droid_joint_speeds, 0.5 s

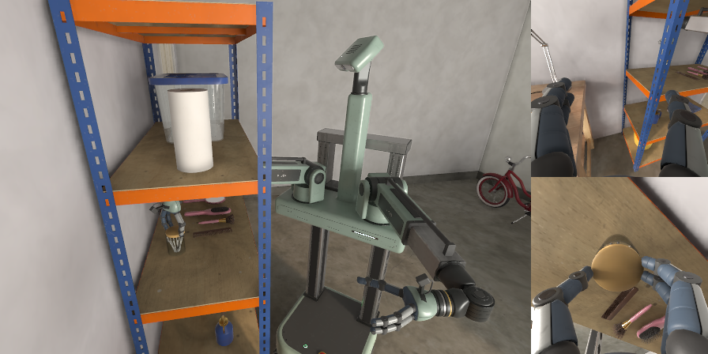R joints 29 100 223 -1 -100 66, 605 -480 106, 0 -2 -100, -9 -100 2, 66, tips 0 -45 145, 12 37 147, -12 38 146. L joints 36 86 141 85 -97 -7, 621 283 182, 48 -88 -7, -88 -48 -4, 126, tips 0 75 145, 12 -74 147, -12 -74 147. Torso joints 678. Camera 1206 369 733, -77 -52 -38, -56 83 0

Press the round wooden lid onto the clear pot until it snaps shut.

[0.00, -0.02, 0.001, 0.00, 0.02, 0.00, 0.60, 0.000, 0.000, 0.000, 0.000, 0.000, 0.000, 0.000, 0.000, 0.000, 0.00, 0.00, 0.000, 0.00, 0.00, 0.00, 0.00, 0.000, 0.000, 0.000, 0.000, 0.000, 0.000, 0.000, 0.000, 0.000, 0.000]
